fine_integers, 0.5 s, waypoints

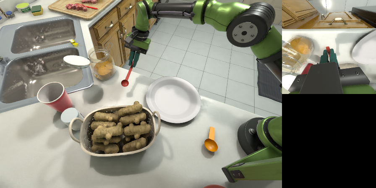R 484 352 95, -9 30 -95, -61 -77 -18, 10. Camera 46 476 533, 51 -19 -84, -35 -94 0
48422,35169,9508,-27268,9077,2668,970

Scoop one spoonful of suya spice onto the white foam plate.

51782,37593,17318,-27089,7133,-1933,0
